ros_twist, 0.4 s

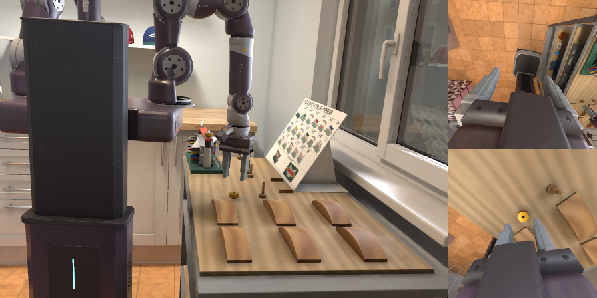R 100 -383 87, 0 0 -100, -38 -92 0, 46. L 392 131 290, 0 0 -100, 0 -100 0, 94. Base. Camera -1091 -337 455, 97 -1 -24, 1 -100 6

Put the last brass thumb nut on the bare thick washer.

right_twist: {linear: {x: -0.002, y: 0.001, z: -0.046}, angular: {x: 0.00, y: 0.00, z: 0.00}}
right_gripper: {position: 0.046}
left_twist: {linear: {x: 0.000, y: 0.000, z: 0.000}, angular: {x: 0.00, y: 0.00, z: 0.00}}
left_gripper: {position: 0.094}
cmd_vel: {linear: {x: 0.000, y: 0.000}, angular: {z: 0.000}}
